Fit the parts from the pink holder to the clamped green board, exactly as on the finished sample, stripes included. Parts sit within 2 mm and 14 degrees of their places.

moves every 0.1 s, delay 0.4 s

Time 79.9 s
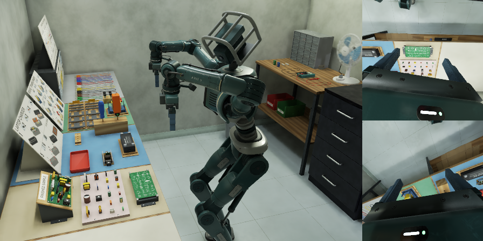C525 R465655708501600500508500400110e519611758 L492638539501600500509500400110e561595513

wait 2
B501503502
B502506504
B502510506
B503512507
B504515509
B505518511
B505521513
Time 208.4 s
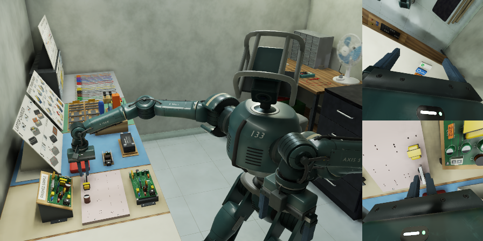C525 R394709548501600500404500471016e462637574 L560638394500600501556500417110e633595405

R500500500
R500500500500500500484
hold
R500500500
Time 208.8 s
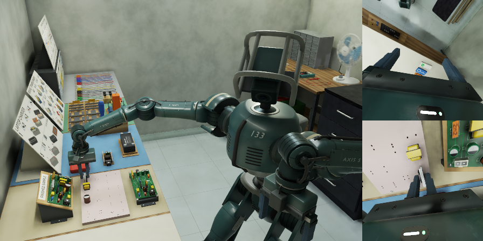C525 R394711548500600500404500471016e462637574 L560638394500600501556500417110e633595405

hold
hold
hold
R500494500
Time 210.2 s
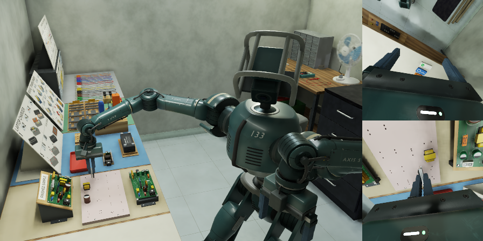C525 R408701545500600500404500471006e468628590 L560638394500600501556500417110e633595405

R548498489
R547501489
R544504490
R535507493
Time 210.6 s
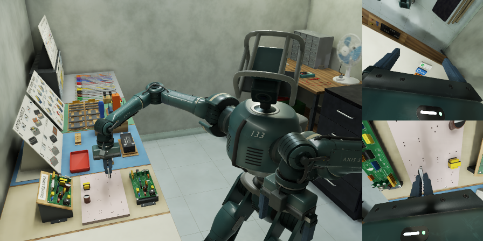C525 R428699540500600500404500471006e473628600 L560639394500600501556500417110e633595405

R525509494
R513510497
R505508499
R500505500
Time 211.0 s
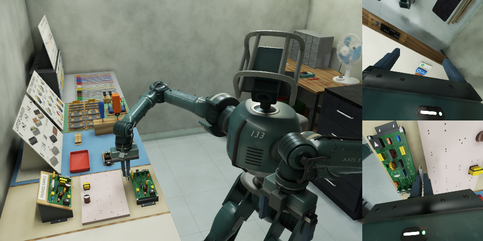C525 R447700535500600500404500471006e476629604 L560638394500600501556500417110e633595405

hold
R500501500
hold
hold
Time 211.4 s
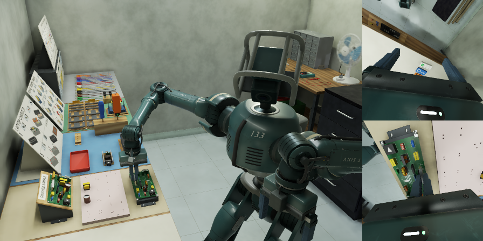C525 R452703534501600500404501471006e476630604 L560638394500600501556500417110e633595405

hold
R500504500
R500507500
R500508500
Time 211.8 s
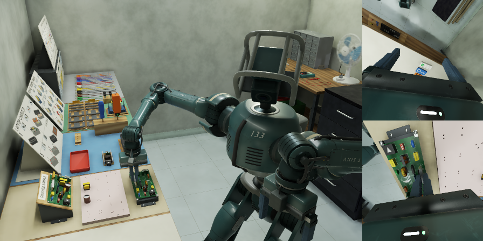C525 R452704534501600500404501471006e476630603 L560638394500600501556500417110e633595405

R499506500
hold
R500501500
hold
hold
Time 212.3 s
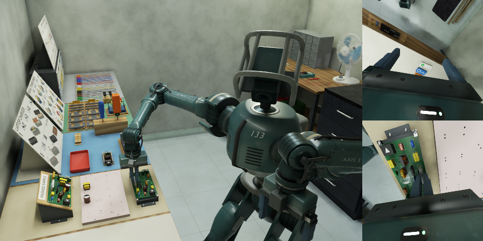C525 R452706534501600500404501471006e475631603 L560638394500600501556500417110e633595405

R500501500
R500502500500500500510
R500502500500500500505
hold
hold
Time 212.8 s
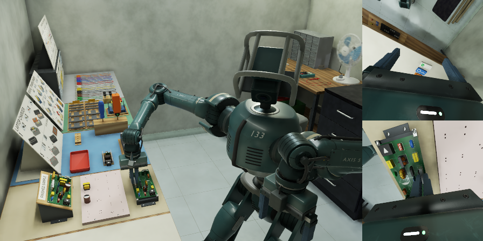C525 R452707534501600499404501471006e475631603 L560638394500600501556500417110e633595405

R500499500
R500493500e501495501
R499486499
R492485495
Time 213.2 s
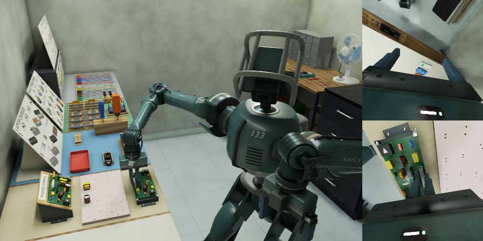C525 R452707534501600499404501471011e475631603 L560638394500600501556500417110e633595405

R483489491
R471493485
R462496481500500500523
R456498478
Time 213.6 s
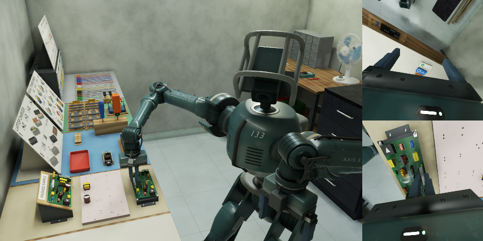C525 R450703533501600499404500471011e475629603 L560638394500600501556500417110e633595405

R455499477e484494462
R454501476
R454501476
R455504477
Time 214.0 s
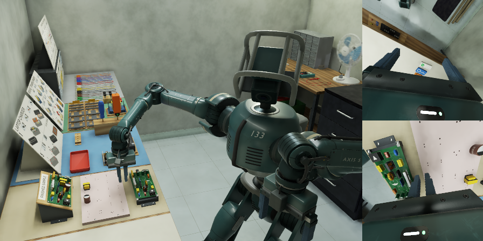C525 R436701527501600500404501471022e469628592 L560638394500600501556500417110e633595405

R458506479
R467509483
R476510488
R486509494
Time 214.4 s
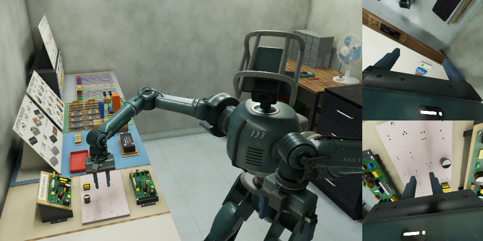C525 R417702517501600500404501471034e463628573 L560638394500600501556500417110e633595405

R495508498
R499505500
hold
hold
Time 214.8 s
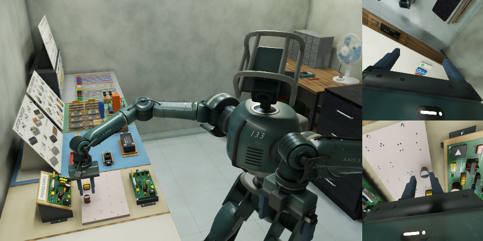C525 R406706512501600500404501471034e461633560 L560638394500600501556500417110e633595405

hold
hold
R500508500
R500515500
R501516500
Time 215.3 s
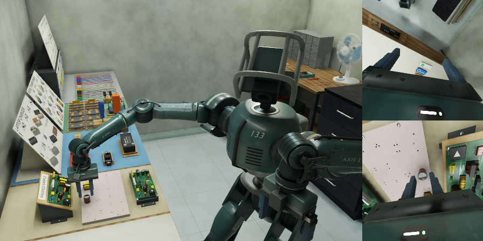C525 R406707512500600500404500471034e461634560 L560638394500600501556500417110e633595405

R500511500
hold
hold
hold
R500500500500500500481
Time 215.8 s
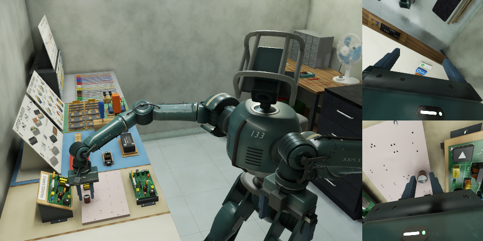C525 R406712512500600500404500471034e461636559 L560638394500600501556500417110e633595405

hold
hold
hold
hold
hold
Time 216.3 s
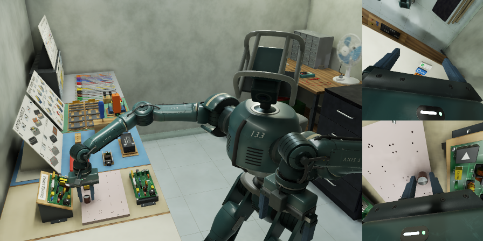C525 R406713512500600500404500471028e461637559 L560638394500600501556500417110e633595405

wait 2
R500494500
R502487501
R509479504
R519476510
R530477516
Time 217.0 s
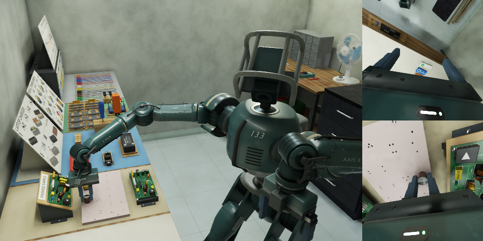C525 R406712512500600500404500471024e461636559 L560639394500600501556500417110e633595405

R540481521e508481545
R546485524
R549488525
R549491526
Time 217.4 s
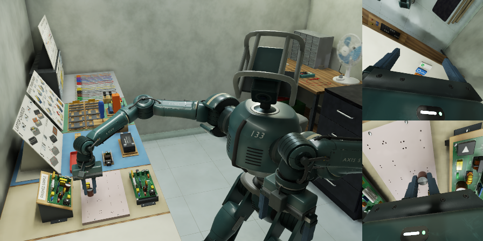C525 R413703515500600499404500471024e462630570 L560639394500600501556500417110e633595405

R549493526
R549495526
R549497526
R547501525
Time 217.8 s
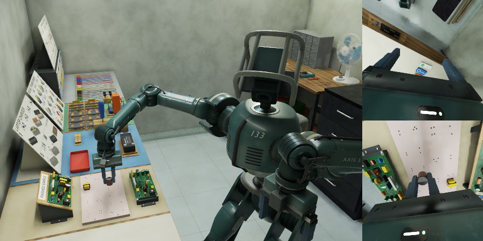C525 R435697526500600499404499471024e468626590 L560639394500600501556500417110e633595405

R545504523
R536509518
R526513513
R514518507
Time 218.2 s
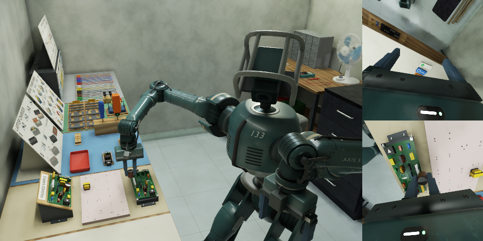C525 R453696535500600499404500471024e478629606 L560638394500600501556500417110e633595405

R505519503
R500515501
R499508500
R500504500
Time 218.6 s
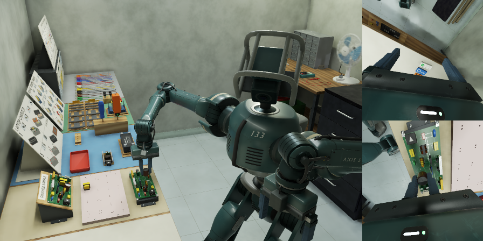C525 R465702541501600499404500471024e483633613 L560638394500600501556500417110e633595405

hold
hold
hold
hold
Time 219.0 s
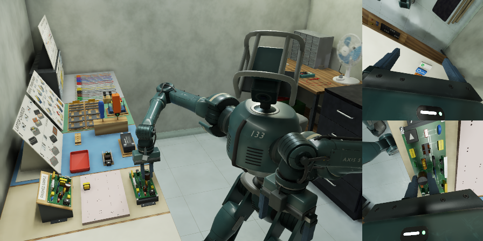C525 R465705541501600499404501471024e483634612 L560638394500600501556500417110e633595405

R500504500
R500507500e499497497
R500508500
R499506499
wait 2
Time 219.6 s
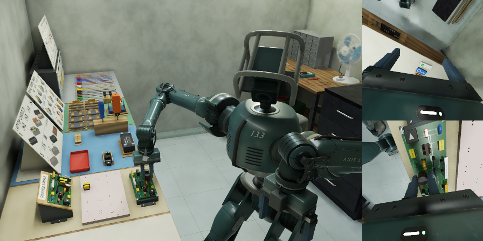C525 R465707541501600499404501471024e482633612 L560638394500600501556500417110e633595405

R500500500
hold
hold
R500501500
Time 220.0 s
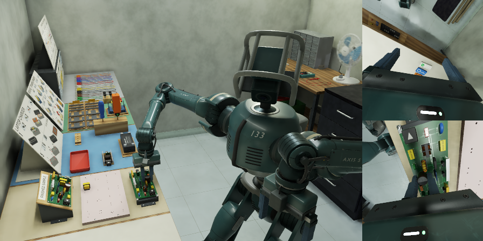C525 R465709541501600499404501471024e482633611 L560638394500600501556500417110e633595405

R500502500500500500510
R500502500500500500505
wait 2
R500499500
R500495500
R500490500
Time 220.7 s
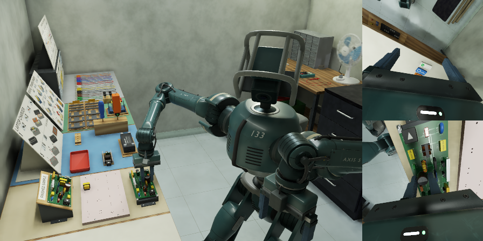C525 R465709541501600499404501471029e482633611 L560639394500600501556500417110e633595405

R500485500
R499483500
R491485498
R480489496
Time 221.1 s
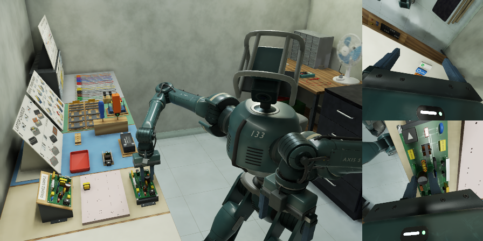C525 R465707541501600499404500471029e482633612 L560638394500600501556500417110e633595405

R466493494
R456496492500500500508
R450498491e482489475
R447499490
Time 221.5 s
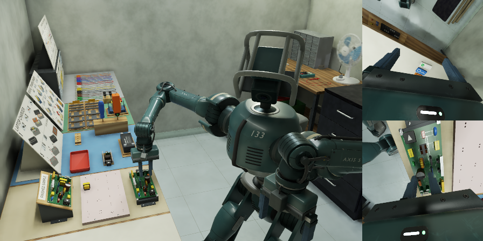C525 R459701540501600499404501471029e482632611 L560638394500600501556500417110e633595405

R446499490
R447501490
R446502490
R446504490
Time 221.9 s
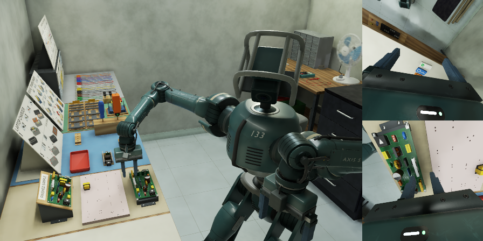C525 R441700537501600499404501471037e475628602 L560639394500600501556500417110e633595405

R448505490
R452507490
R461509492
R472511495501500501500
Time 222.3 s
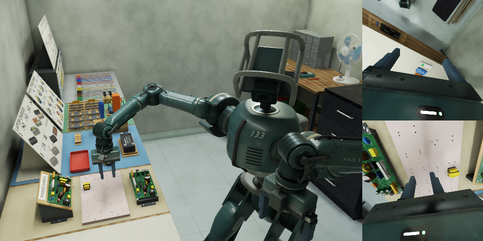C525 R415701533501600499404501471037e467628587 L560638394500600501556500417110e633595405

R485512498
R495511500
R499508501
hold
